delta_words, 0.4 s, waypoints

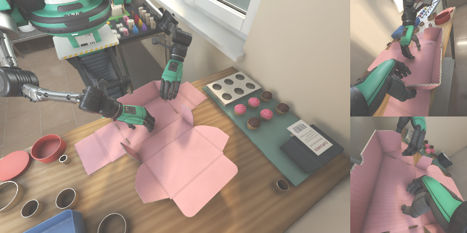R -141 530 342, 1 100 -1, 97 -1 24, 43, tips 14 18 124, 21 75 125, 4 77 125, -13 77 122, -28 79 109. L -41 488 484, -14 98 -12, 24 15 96, 45, tips 14 -16 124, 21 -76 126, 4 -77 125, -13 -77 122, -27 -79 109. Base. Camera 1397, 0 81 59, 100 0 0

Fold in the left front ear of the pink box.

R down 13 tipaway 1 tipright 1 close 18t500510500i500501500m500500501r500500500 L left 49 down 1 near 25 tipaway 1 cw 15 tipright 6 close 3t502497500i499500500m500500500l500500500 B500500500
